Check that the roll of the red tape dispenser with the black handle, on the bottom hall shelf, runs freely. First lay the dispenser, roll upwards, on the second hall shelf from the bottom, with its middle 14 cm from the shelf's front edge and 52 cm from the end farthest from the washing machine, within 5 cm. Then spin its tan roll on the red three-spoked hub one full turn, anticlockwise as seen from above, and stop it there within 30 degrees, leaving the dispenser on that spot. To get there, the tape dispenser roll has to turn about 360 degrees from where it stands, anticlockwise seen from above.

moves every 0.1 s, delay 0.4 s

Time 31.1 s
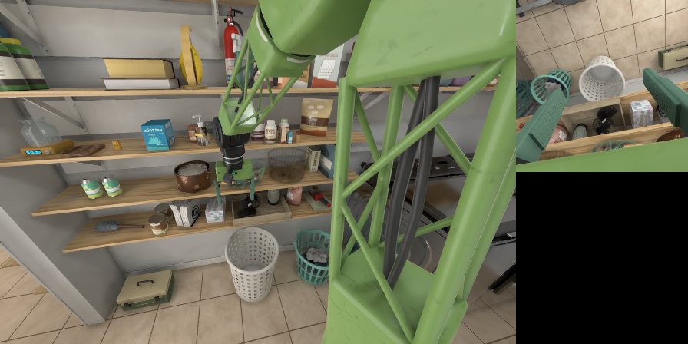C528 R478596374500600500402500482104e526471289

hold
B500502497
B500507488
B500515477
B499522465
B498529455
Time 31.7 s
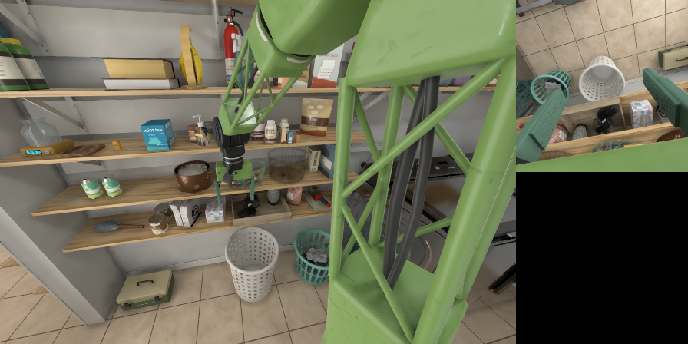C528 R478596374500600500402500482104e526471289

B498534446
B496538438
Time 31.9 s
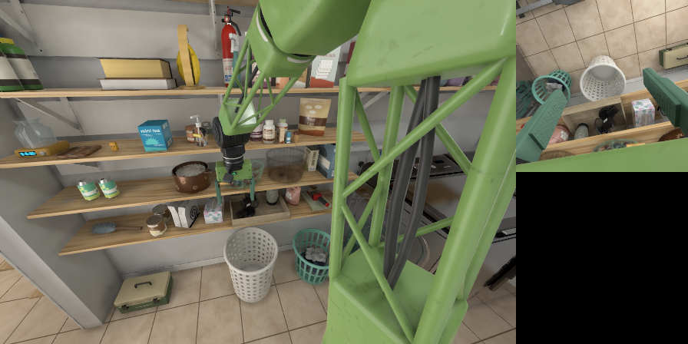C528 R478596374500600500402500482104e526471289

B493541432
B491543428
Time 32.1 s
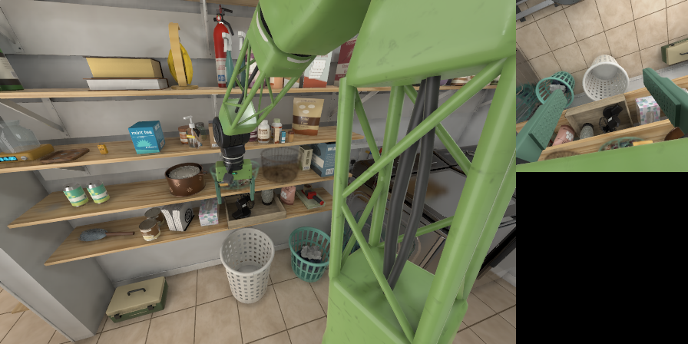C528 R478596374500600500402500482104e527471289

B489543425
B486542424
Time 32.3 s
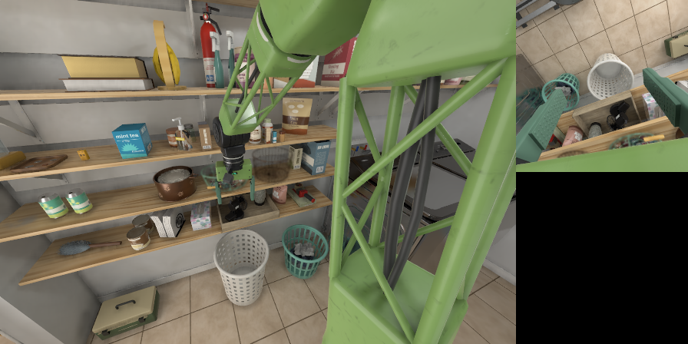C528 R478596374500600500402500482104e527470289

B484540425
B483536428
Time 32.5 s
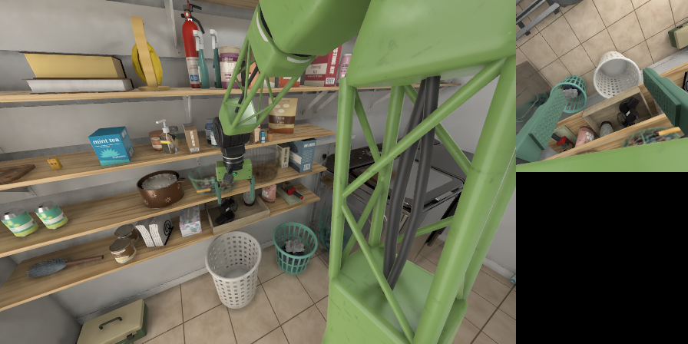C528 R478596374500600500402500482104e527471290

B483532432
B484527438
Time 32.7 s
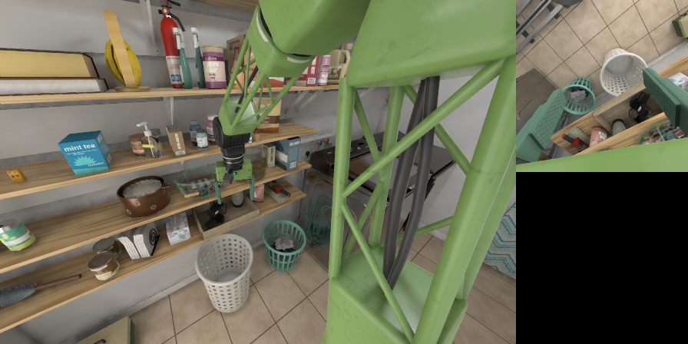C528 R478596374500600500402500482104e527471290

B484522446
B487517455
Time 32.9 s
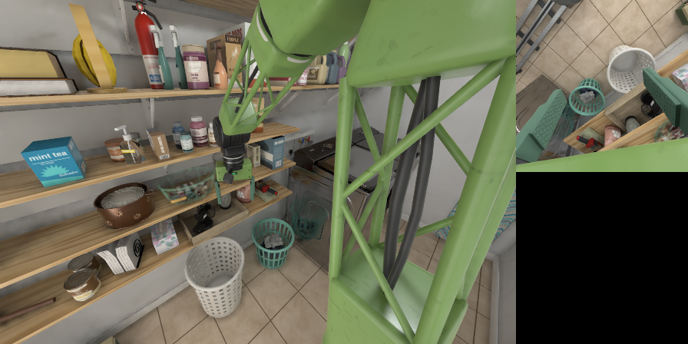C528 R478596374500600500402500482104e527471290

B490513465
B493509476
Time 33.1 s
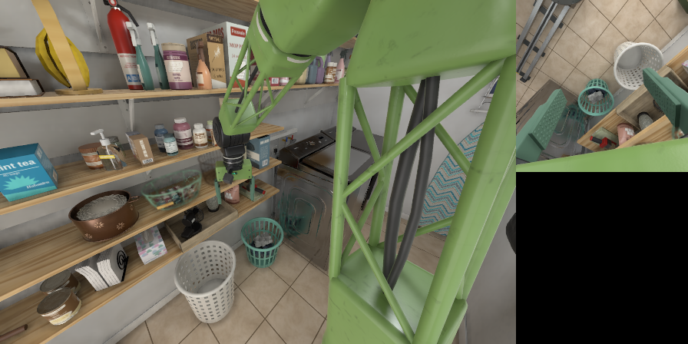C528 R478596374500600500402500482104e526471290

B496504487
hold
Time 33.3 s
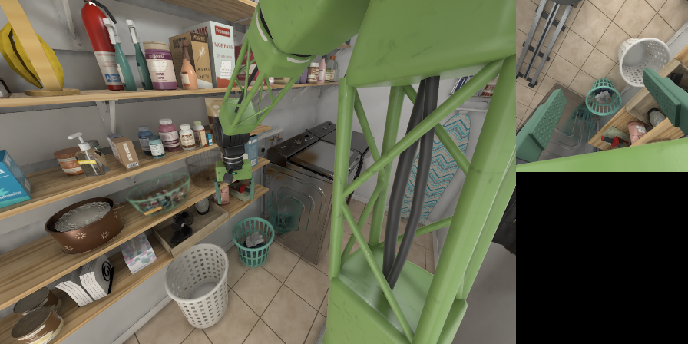C528 R478596374500600500402500482104e526471290

hold
hold
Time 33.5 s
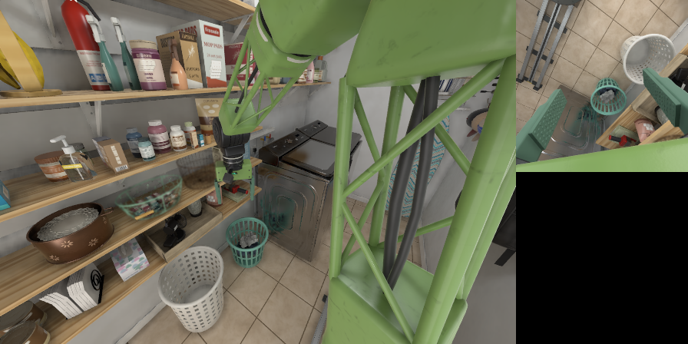C528 R478596374500600500402500482104e526471289

hold
hold
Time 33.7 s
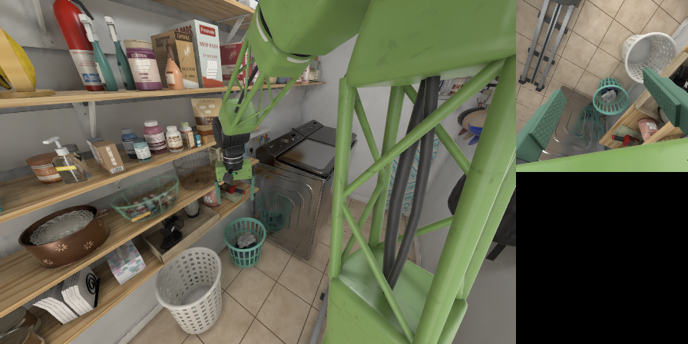C528 R478596374500600500402500482104e526471289

hold
hold
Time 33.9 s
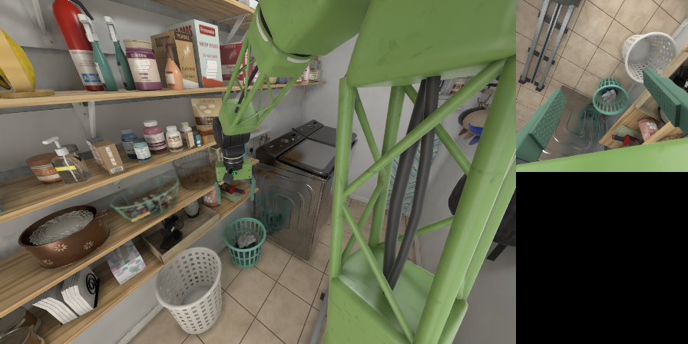C528 R478596374500600500402500482104e526471289

R500504500e500504500
R500511500e500511500
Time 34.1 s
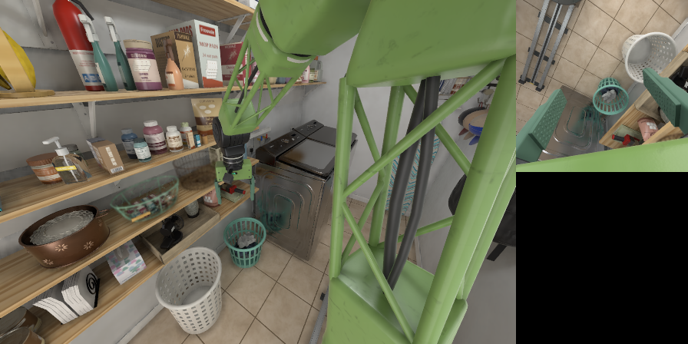C528 R478596374500600500402500482104e526471289

R500518500e500518500
R500524500e499521502
R500525500e499521502
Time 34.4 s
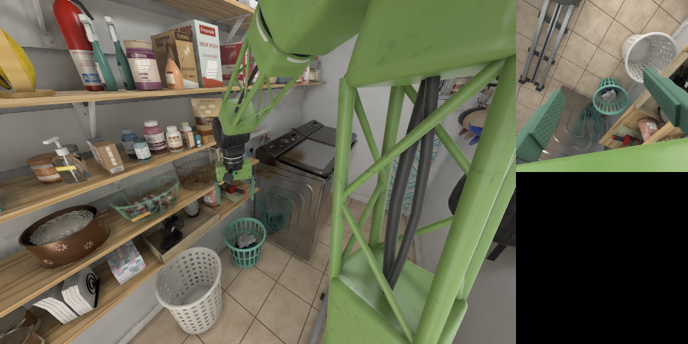C528 R478596374500600500402500482104e526471289

R500523500e499520501
R500520500e500520500
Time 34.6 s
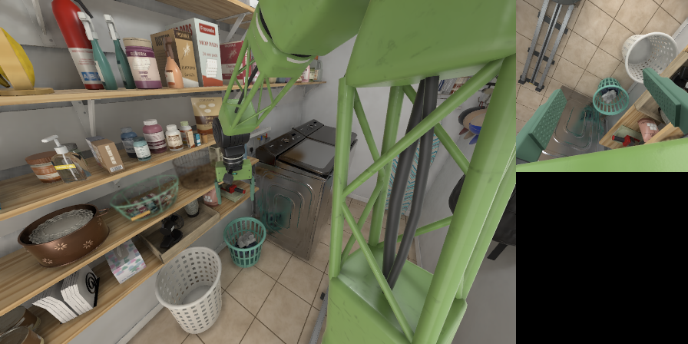C528 R478596374500600500402500482104e526471289

R500520500e500520500
R500519500e500520499
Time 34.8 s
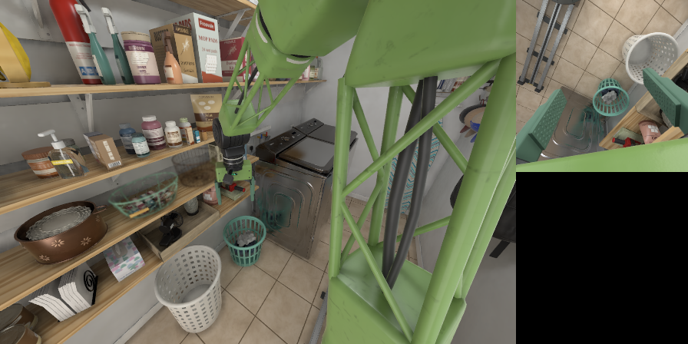C528 R478597374500600500402500482104e526471289

R500519500e500520500
R500519500e500520500
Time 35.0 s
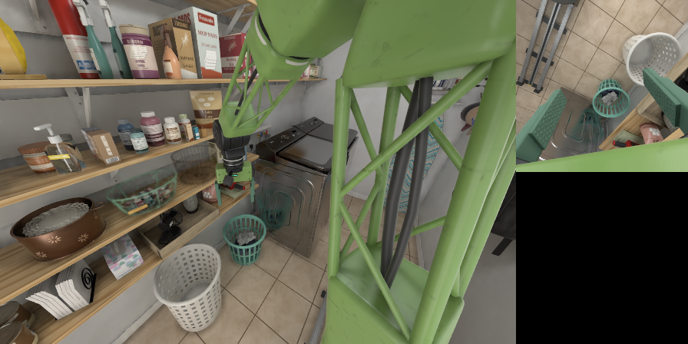C528 R478598374500600500402500482104e526471290

R500516500e501520498
R500509500e502516497
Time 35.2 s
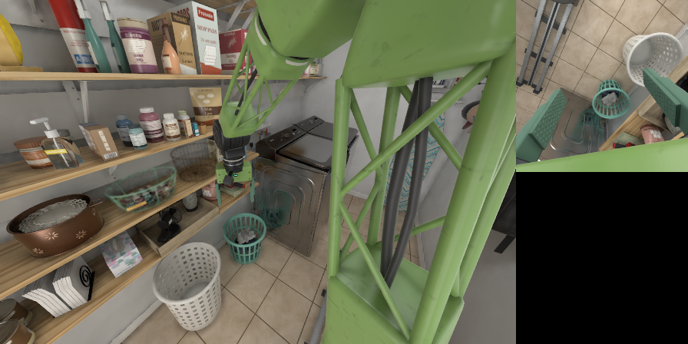C528 R478598374500600500402500482104e526471290

hold
hold
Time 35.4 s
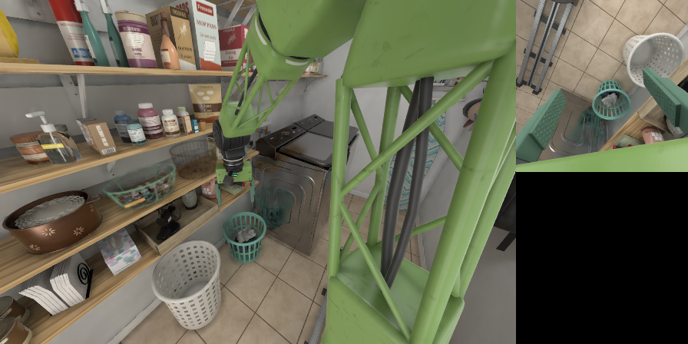C528 R478598374500600500402500482104e526471290

R500501500
hold
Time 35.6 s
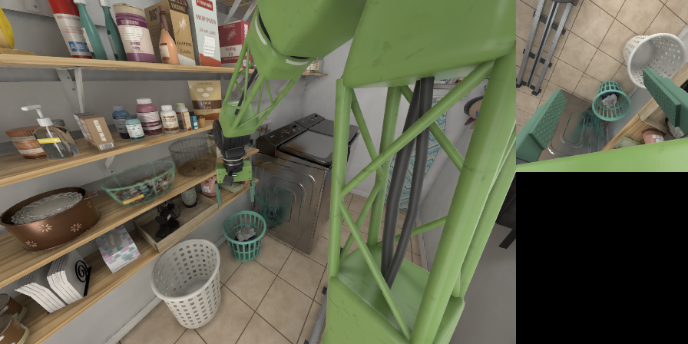C528 R478597374500600500402500482104e526471289

hold
R499504506499503502500
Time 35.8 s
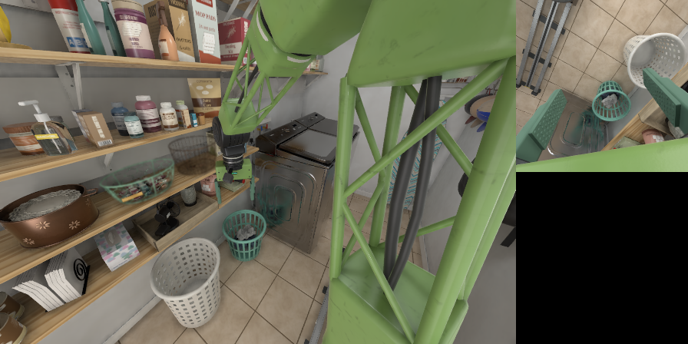C528 R478596374500600500402500482104e526470289

R498508515498506504500
R498513525496509506500
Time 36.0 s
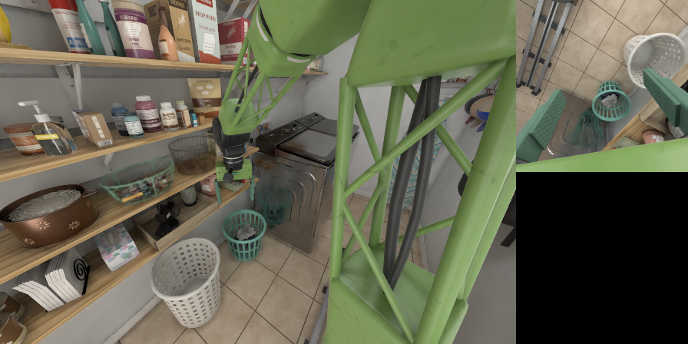C528 R478596374500600500402500482104e526471289

R497517533494512509500
R495522543493516512500
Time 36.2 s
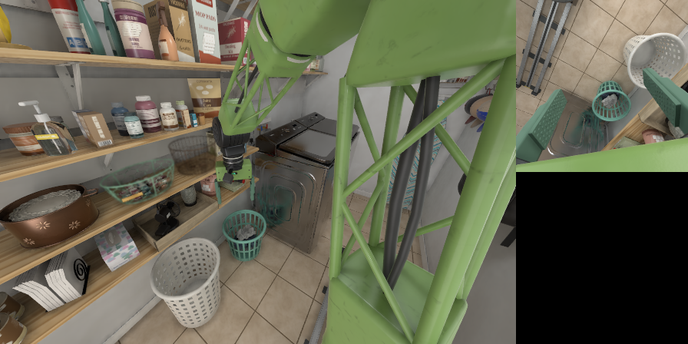C528 R478596374500600500402500482104e526471289

R495525549493519513500
R495526552492520514500
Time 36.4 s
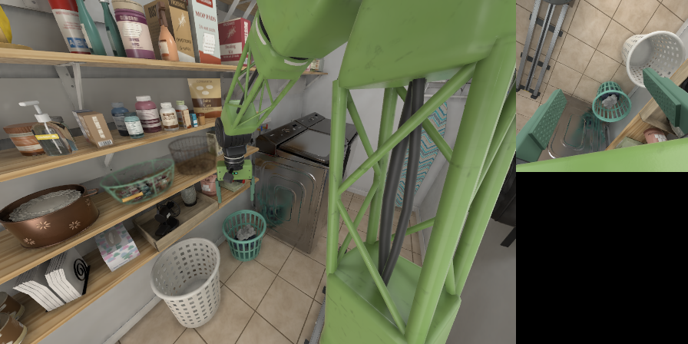C528 R478598377497600499401497486104e525471292

R494526553492520514500
R494526554492520514500
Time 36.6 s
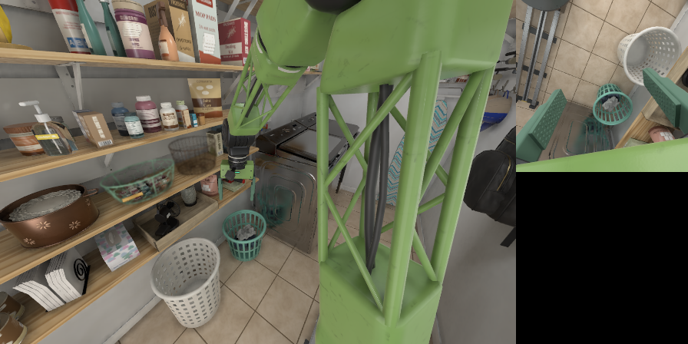C528 R477601384490599495401490496104e523473301

R494525554492521515500
R494525555492521515500
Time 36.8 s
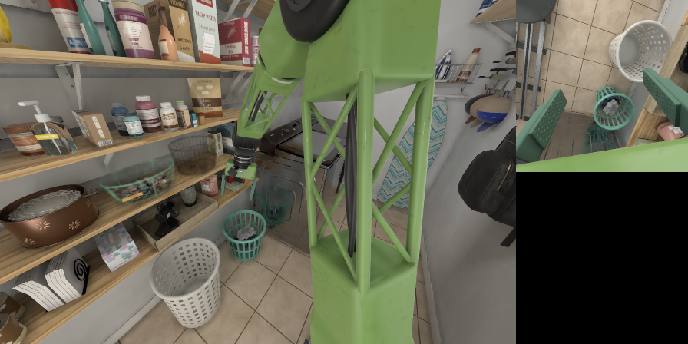C528 R476607394480597491403481511104e522476313

R494524555492520514500
R495524555492520514500
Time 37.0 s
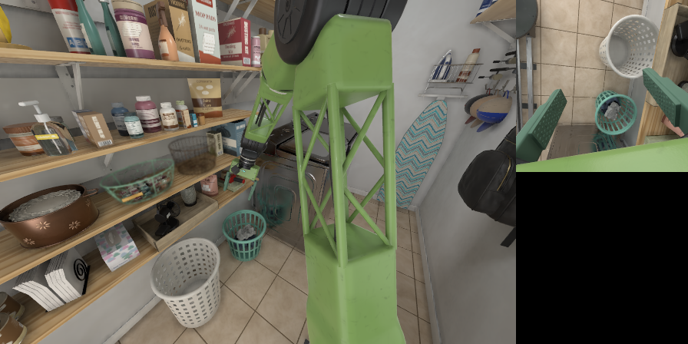C528 R475612406468594489408472527104e521481327

R495524556492521515500
R495524556493521515500
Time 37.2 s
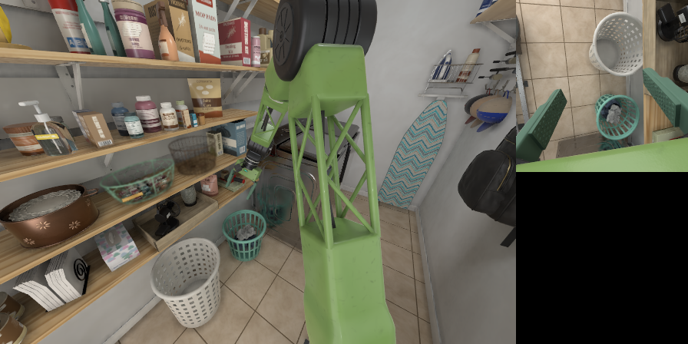C528 R474618418456589489417464543104e522486340

R495524557493521515500
R496524557492521515500
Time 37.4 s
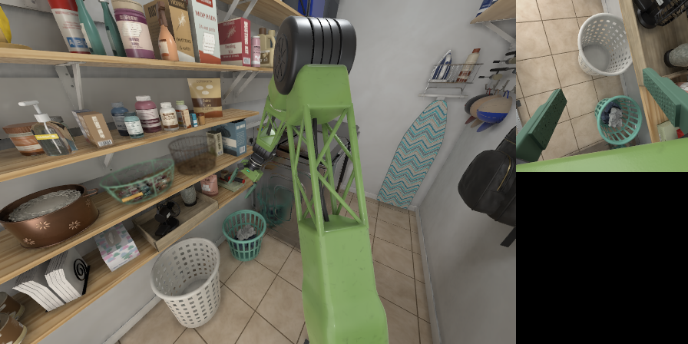C528 R472623430445583491429460558104e523493352

R497524558492521515500
R496523557492520515500
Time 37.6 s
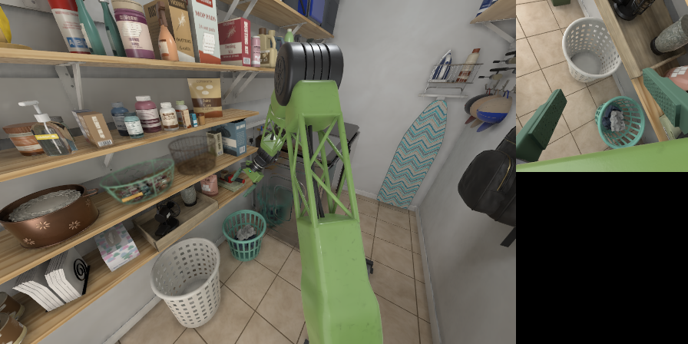C528 R471629443435576495444457571104e525500364

R496524558492520514500
R498524559492521514500
